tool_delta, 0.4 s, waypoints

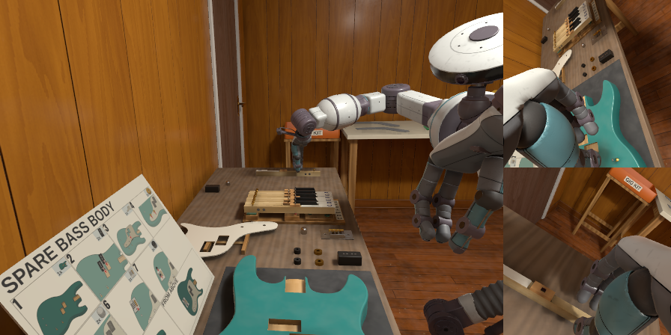R 193 446 1533, -1 100 0, 13 0 99, 19, tips 22 38 153, 33 77 155, 9 78 155. L 256 226 433, -28 94 -19, 22 -13 -97, 20, tips 21 -38 153, 34 -78 154, 9 -78 155. Base. Camera 490, -1 28 96, 100 4 0

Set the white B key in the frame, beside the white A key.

R500500517500500501501t500500500i501500500 L500499500500500500501t500500500i500500500m500500500 B500500500
